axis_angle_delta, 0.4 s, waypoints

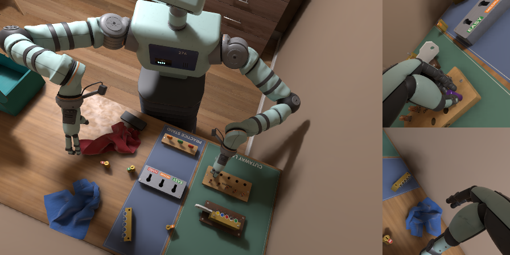R 501 -229 301, 0 0 -100, 100 0 0, 81, tips 13 -10 103, 18 89 104, 3 90 105. L 466 233 45, 0 0 -100, -96 26 0, 5, tips 13 -30 105, 20 -47 105, 6 -49 105. Base. Camera 768 46 975, -46 7 -89, -9 99 12

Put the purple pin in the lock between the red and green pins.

right position: 0.0 0.0 0.0; rotation: -0.05 -1.00 0.03 0.1
left position: 0.0 0.1 2.3; gripper: 0.0; thumb: 0.1 -0.9 -0.2; index: -0.1 0.3 -0.2; middle: -0.1 0.5 -0.2
base: 0.0 0.0 0.0
